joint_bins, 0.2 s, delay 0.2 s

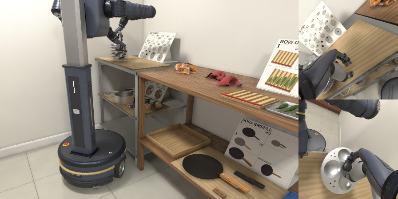R joints 90 26 -96 90 110 -67 -50, 494 -33 1026, 6 -20 -98, -32 92 -21, 26, tips 14 27 124, 24 67 125, 6 68 124, -10 40 63, -21 39 57. L joints 58 8 -94 120 24 -84 67, 324 -128 937, 0 0 -100, -73 68 0, 22, tips 15 -28 124, 23 -65 126, 6 -65 125, -10 -40 66, -21 -39 59. Torso joints 772. Base. Camera -1332 -841 1168, 91 26 -33, 28 -96 2

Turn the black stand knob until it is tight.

136 132 116 141 107 147 193 28 128 128 128 128 128 128 128 128 128 128 128 126 128 128 127 128 128 128 127 128 129 128 58 128 128 128 128 128 128 128 128 128 128 128 128 128 128 128 128 128 128 128
